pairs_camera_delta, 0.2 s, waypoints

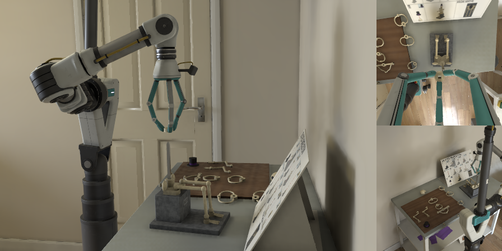R -58 7 1243, 3 99 16, -74 13 -66, 22, tips 0 -16 199, 15 9 199, -16 9 199. Camera 485, -3 -99 -16

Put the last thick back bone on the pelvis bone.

position x=-1 y=+15 z=-12 rotation rx=-0.5 ry=+0.3 rz=+0.1 grip=-15 thumb thumb_x=+0 thumb_y=+7 thumb_z=-2 index index_x=-11 index_y=-6 index_z=-4 middle middle_x=+11 middle_y=-6 middle_z=-4
